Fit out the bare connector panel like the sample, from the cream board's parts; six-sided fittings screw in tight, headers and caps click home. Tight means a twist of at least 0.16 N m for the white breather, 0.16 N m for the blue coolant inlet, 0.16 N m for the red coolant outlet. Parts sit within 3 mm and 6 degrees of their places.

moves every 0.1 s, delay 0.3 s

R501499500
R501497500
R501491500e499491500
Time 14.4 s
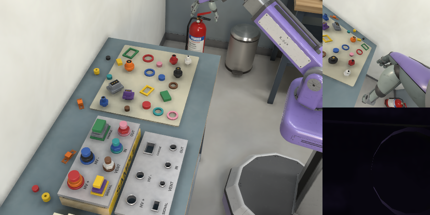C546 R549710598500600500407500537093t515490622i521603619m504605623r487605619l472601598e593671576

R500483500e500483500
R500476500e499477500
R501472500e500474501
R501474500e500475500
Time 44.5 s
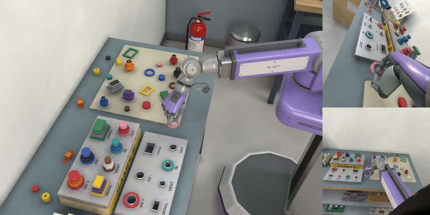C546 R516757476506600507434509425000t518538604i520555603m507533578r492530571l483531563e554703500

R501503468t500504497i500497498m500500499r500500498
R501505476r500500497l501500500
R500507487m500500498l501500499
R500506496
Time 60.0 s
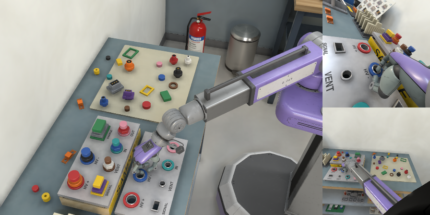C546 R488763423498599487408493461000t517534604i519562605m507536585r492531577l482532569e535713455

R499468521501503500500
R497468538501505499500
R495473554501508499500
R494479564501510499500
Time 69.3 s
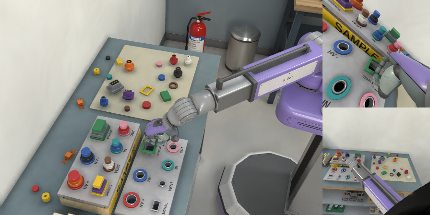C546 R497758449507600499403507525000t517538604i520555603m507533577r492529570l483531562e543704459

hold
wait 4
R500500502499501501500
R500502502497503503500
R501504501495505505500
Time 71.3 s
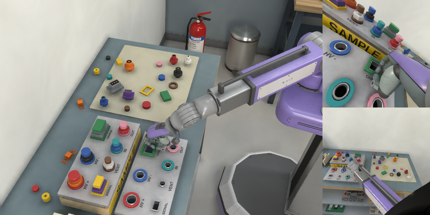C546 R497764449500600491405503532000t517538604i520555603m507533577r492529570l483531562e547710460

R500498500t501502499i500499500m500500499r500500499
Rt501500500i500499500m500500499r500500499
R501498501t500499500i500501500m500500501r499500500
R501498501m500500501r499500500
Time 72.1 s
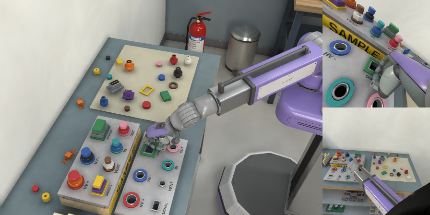C546 R497763450500600491405503532000t518537604i520556603m507533577r491529570l483531562e547710461

Rm500501505r500501503l500500504
Rm499501503r500501503
R501496501l500501502
R501490501l500501502
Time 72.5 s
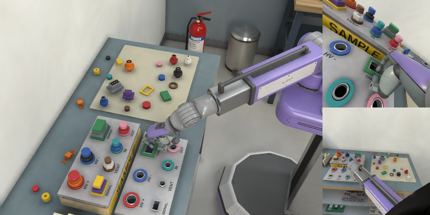C546 R497763449500600491405503532000t518533604i519562604m507535584r492531575l483530566e546710460

R502485505500501500500m500501501l499502503
R503483513500503500500l500501502
R507483527500507499500l500501502
R511485544501511499500
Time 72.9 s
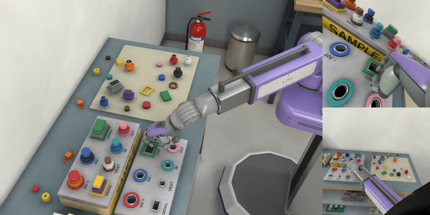C546 R497761450500600491405503532000t518533604i519562604m506536586r492532578l482531569e547709461

R514490558501515499500
R516493564501517498500
R517496567502518498500
R517499568502518498500
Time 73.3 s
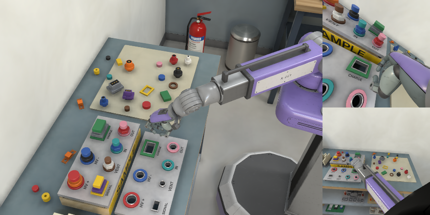C546 R500755463500600491410504543001t518534604i519562604m506536587r492532578l482532570e549703468

R517502570502518498500
R517503570501518498500
R517505569501518498500
R516507568502517497500
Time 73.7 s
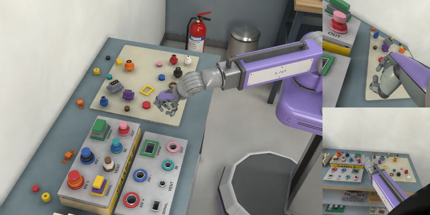C546 R507754494500600492426506567001t518534604i519562604m506536587r492532578l482532570e554701489

R515509565502517497500
R514511560501516498500
R512513550501513498500
R510514539501510499500
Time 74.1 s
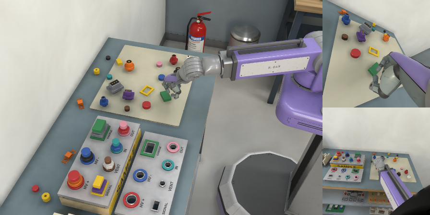C546 R513757522502600493445507583001t518534604i519562604m506536587r492532578l482532570e556703507

R507514528501507499500
R504512515
R501508506
R501504502501501500500
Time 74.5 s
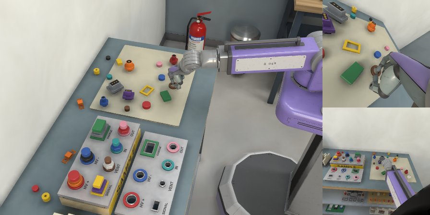C546 R517762538503600492457508590001t518534604i519562604m506536587r492532578l482532570e556706517

hold
hold
hold
R501503500
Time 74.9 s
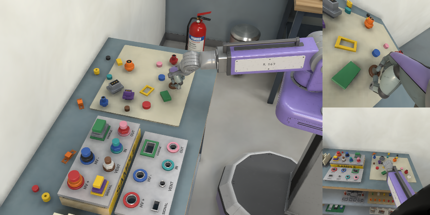C546 R518765540503600493459507591001t518534604i519562604m506536587r492532578l482532570e556710519

R501506500
R501507500
R501506500t500502500i500499500
R501505500t499505500i500496499
R501504501
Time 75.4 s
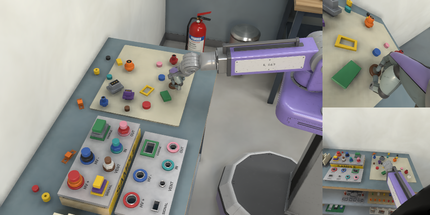C546 R518767540503600493460507591001t518534604i519562604m506536587r492532578l482532570e556712519

Rt500503500i501496499
Rt501502500i501496499
Ri500496499
Rt500498499i500499500
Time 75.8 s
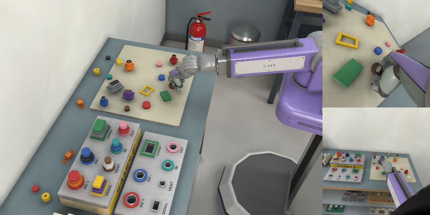C546 R518769540503600493459507591000t517537604i519559604m506536587r492532578l482532570e556713519

Rt500500498i500499499m500499497r500499496l501500498
Rt500501498m500498496l501499496
Rt500503499i500497499m500498496r500499496
Rm500498496r500499496l501499496
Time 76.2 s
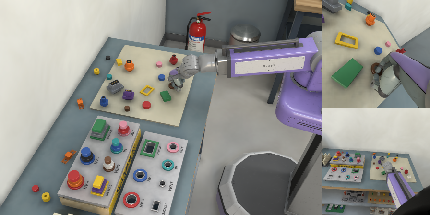C546 R518769540503600493460507591000t518537603i519556603m506536587r492532578l482532570e556713519

Rm500498496r500499496l501499496
Ri500498499m500499496r500499496l501500497
Rt500502499r500499496
Rr500500498
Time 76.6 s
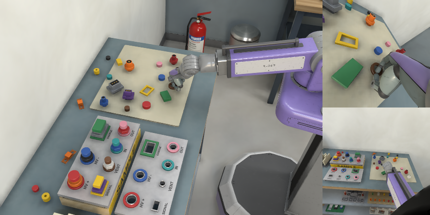C546 R518769540503600493460507591000t517538603i519556603m506534582r492531574l483531566e556713519

R501499500l500500501
R501498500
R501493501
R501488500
R500484495499499500500i501498499
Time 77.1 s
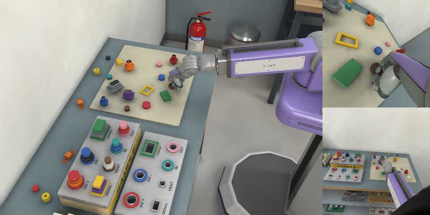C546 R518769540503600493460507591000t517538604i519555603m506533578r492530570l483531562e556713519

R499482487500497500500t501502499
R498483474500494500500
R497485461500492500500i500498499
R497487452500490500500
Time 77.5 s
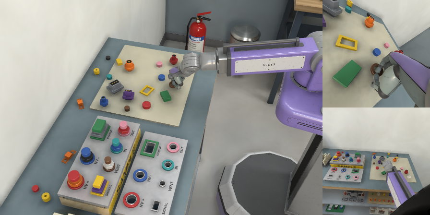C546 R518764539503600493459508591000t517538603i520555603m506533578r492530570l482531563e556708517

R497489448499489500500
R496491447499489500500
R496492447499489500500
R496493447499489500500t500503499i500497499
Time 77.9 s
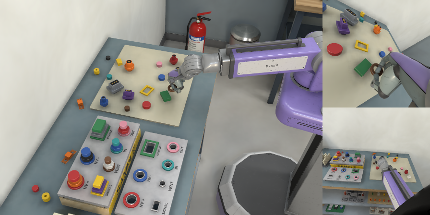C546 R517759524504600494450507586000t518538604i520555603m506533578r492530570l482531563e557705507

R496494447499489500500t500504498i500497498m500500499r500500498l501500500
R496495446499489500500m500500498
R496496447499489500500r500500497l501500499
R496496447499489500500
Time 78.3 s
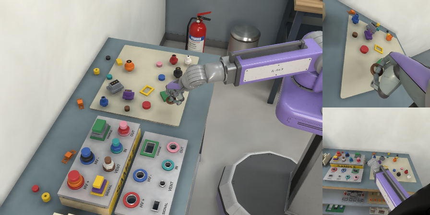C546 R515756502505600495437507577000t518538604i520555603m506533578r492530570l482531563e557702492

R496497447499489500500
R496497447499489500500
R496498447499489500500
R495498447499488500500
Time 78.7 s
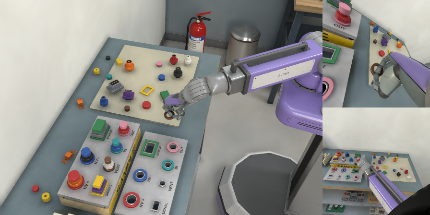C546 R513754479506600496425507566000t517538604i519555603m506533576r492530569l483531561e557701476

R495499447499489500500
R496499447499489501500
R496500447499489501500
R496502447499489500500
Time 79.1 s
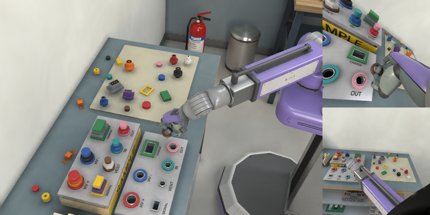C546 R511753454507600497415508551000t517538604i519555603m506533576r492530568l483531561e555700455

R496503448499489500500
R496504452499490500500
R497505456499491500500
R497507465499492500500
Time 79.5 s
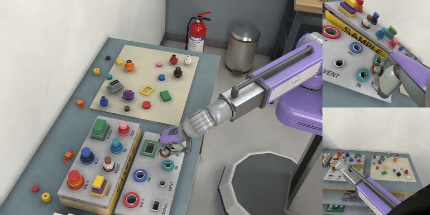C546 R510754434507600498408507539000t517538604i519555603m506533576r492530568l483531561e554701443

R498509474499494500500
R499509485
R500507494500499500500
R500504499500499500500
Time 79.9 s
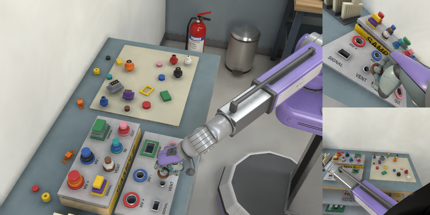C546 R508756415508600498404508527000t517538604i519555603m506533576r492530568l483531561e552703429

hold
hold
hold
R501499501498500500500
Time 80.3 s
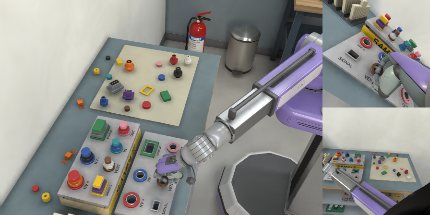C546 R508760411508600499403508524000t517538604i519555603m506533576r492530568l483531561e551706426

R501501502494500500500
R500503503492500500500
R500504503491500500500
R500503502492500500500t501505497i501498499m500500499
hold
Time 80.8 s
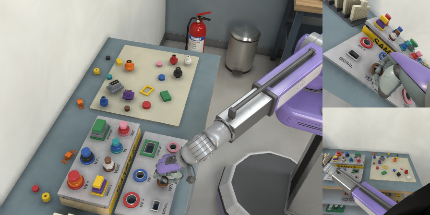C546 R508760411508599493403509523000t517538604i519555603m506533576r492530568l483531561e551706429

R500501501
R500502501
R500502501
R501503501
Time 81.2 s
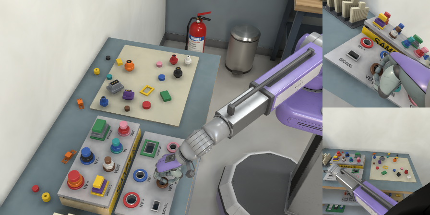C546 R508762411508599485403511522000t518539604i520555603m506533576r492530568l483531561e551708432

R501503501
hold
hold
hold
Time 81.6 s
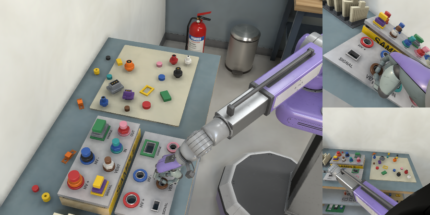C546 R508763411508599485403511522000t518539603i520556603m506533576r492530568l483531561e551709432

Rt500502499i500498499
R500498500t500501500i500499500r500500499
Rt500499500i500501500r500500501
Rr499500500
Rt500498500i500502500r500500499
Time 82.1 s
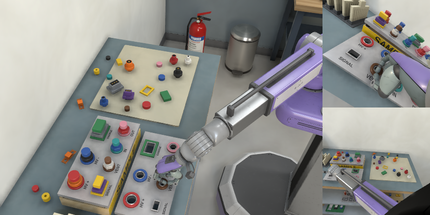C546 R508764411508599485403511522000t518539603i520555603m506533576r492530568l483531561e551709432

Rt500496500i499505501m500501504r500500503l500500502
Rt500495500i499505501m500502507l499501504
Rt500497501i499504501m500502508l500501505
Rm500502507r499501503l500501504
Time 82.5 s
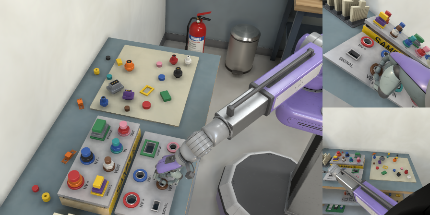C546 R508763411508599485403511522000t518538603i520557604m506533576r492530569l483530561e551709432

Rm500501503r499501503l500501504
R501496501m500501502r499501503
R501490501r500501503
R500484504m500500501l500501502
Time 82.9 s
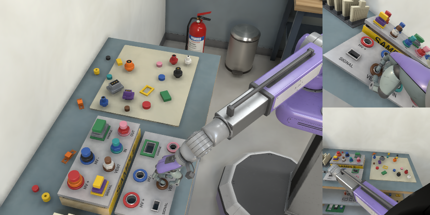C546 R508763411508599485403511522000t518534604i519562605m506535584r492530573l482531566e551709432

R499482513500501500500m500500501r500500502
R497484526501502500500
R494486543501504500500l501500501
R492488558502505500500
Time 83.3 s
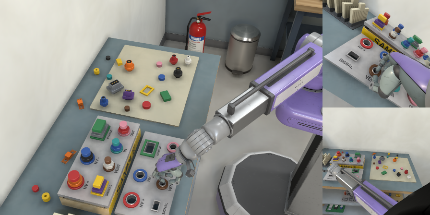C546 R508760411508599485403511522000t518534604i519562605m506536586r492531577l482532569e551706433

R492492567502506500500
R491495569503506500500
R491497569503505500500
R491499570503505500500
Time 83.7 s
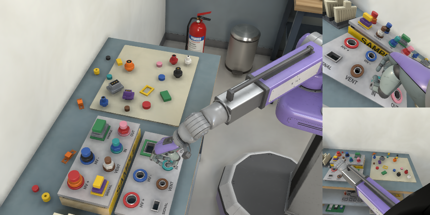C546 R505754428507599486404511527000t518534604i519562605m506536587r491531579l482532570e550701445

R491500570503506500500
R490501570503506500500
R490502571503506500500
R490503571503506500500
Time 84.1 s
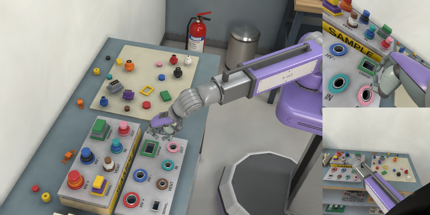C546 R500753460506599489407510535000t518534604i519562605m506536587r491531579l482532570e547700472

R491504570503506500500
R491505569503506500500
R491507569503506500500
R491508566502506500500
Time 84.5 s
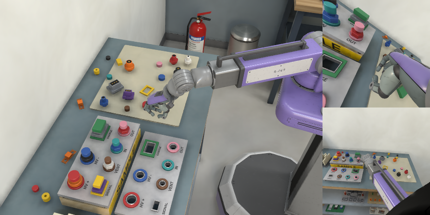C546 R496754486506599491410509542000t518534604i519562605m506536587r491531579l482532570e545701488

R492510561502505500500
R493511553503504500500
R494513541502504500500
R496513529502503500500
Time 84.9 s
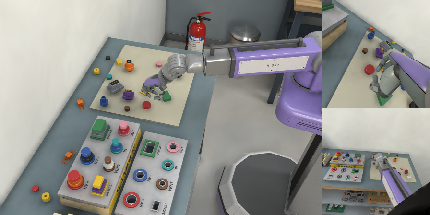C546 R492757517506600493414509551000t518534604i519562605m506536587r491531579l482532570e539704513

R498511516
R500508507
hold
hold
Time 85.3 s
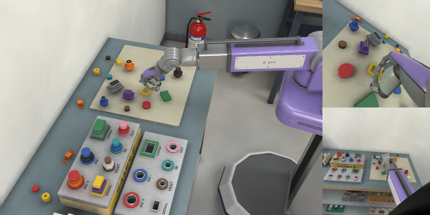C546 R490762532506600495417508555000t518534604i519562605m506536587r491531579l482532570e537708521

R501499500
hold
hold
R501503501
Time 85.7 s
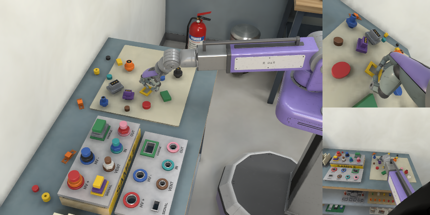C546 R489765533506600496417507555000t518534604i519562605m506536587r491531579l482532570e537710522

R501506501
R501508501
R501508501t500502499i500498499
R501507501t500505500i500495499
R501504501t500505500
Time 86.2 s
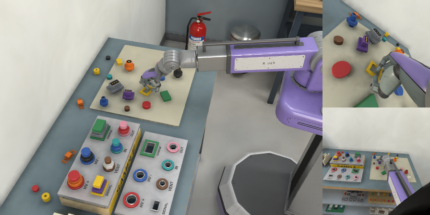C546 R489767533506600496417507555000t518534604i519562605m506536587r491531579l482532570e537712522

Ri501495499
Rt499500500i501498500
Rt500499498i500498498m500500499r500500498
R501500500t500500498i500497498m500498496r500499496l501499497
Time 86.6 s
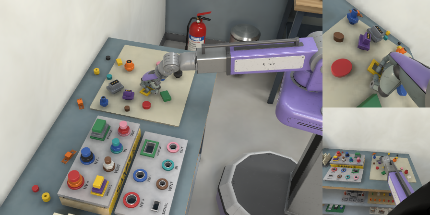C546 R489769533506600496417507555000t518538604i519558604m506536587r491531579l482532570e536714522

Rt500502498i500496498l501499496
Rm500498496r500499496
R501499501t500503499m500498496r500499496l501499496
R501499501m500498496r500499496
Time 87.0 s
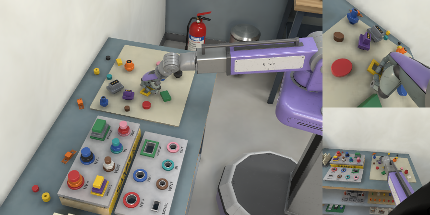C546 R489769533506600496417507555000t517537603i519556603m507535584r492531576l482532568e536714522

R501497501m500499496r500499496l501500497
R501492501r500499496
R501487500
R501482496t501503498i501497498m500500498r500500497l500500499
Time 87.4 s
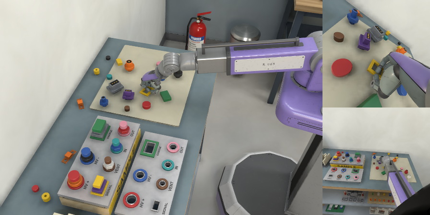C546 R489769533506600496417507555000t517538604i519555603m507533579r492529572l483531564e536714522

R502480490
R503478477500499500500
R504479465500497500500
R505481455500497500500
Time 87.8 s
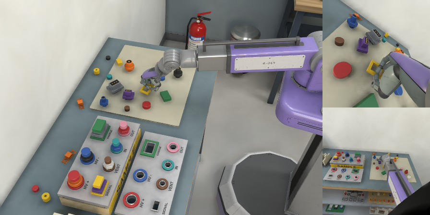C546 R489764532506600496417507555000t518538604i520555603m507533577r492529569l483531561e537710521

R505485452499497500500
R505488450499496500500
R505489449499496500500
R506491448500496499500
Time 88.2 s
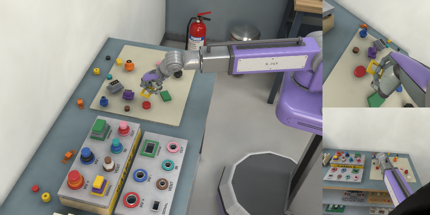C546 R491756517506600497415507552000t518538604i520555603m507533576r492529569l483531561e538703511

R505492449500496500500
R505493448499496500500
R505493449499497500500
R505494448499497500500
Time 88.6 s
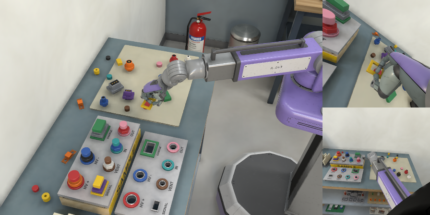C546 R493752492507600497412507547000t518538604i520555603m507533576r492529569l483531561e541699490

R505495449499496500500
R505497449499496500500
R506497449500496500500
R505497449500496500500
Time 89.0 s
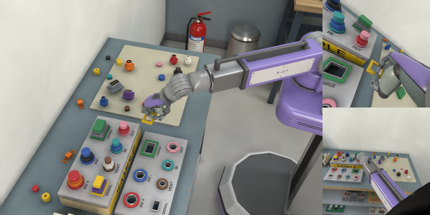C546 R495749470507600497410507543000t518538604i520555603m507533576r492529569l483531561e542697473

R505498449499496500500
R505499449499497499500
R505499448499497500500
R505500449499496500500
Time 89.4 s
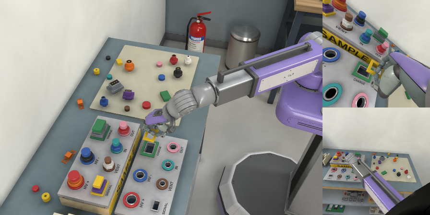C546 R497749451507600498408507538000t518538604i520555603m507533576r492529569l483531561e543697459

R506501449499496500500
R505502448499496500500
R505503449500496500500
R505505449500496500500
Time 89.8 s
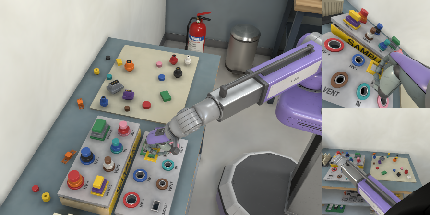C546 R499749429507600498406507533000t518538604i520555603m507533576r492529569l483531561e543697442

R505507450499497500500
R504509454499497500500
R504511460499497500500
R503513470
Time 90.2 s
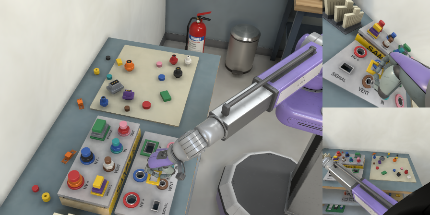C546 R501752405507600499404507528000t518538604i520555603m507533576r492529569l483531561e544699419

R502514479499498500500
R501511489
R501507497
R501504501
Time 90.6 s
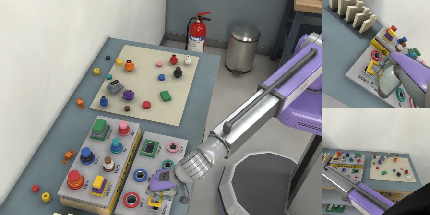C546 R502756392507600499404508525000t518538604i520555603m507533576r492529569l483531561e544702408

Rt501504498i500498499m500500499r500500498
hold
hold
R500499501499501501500
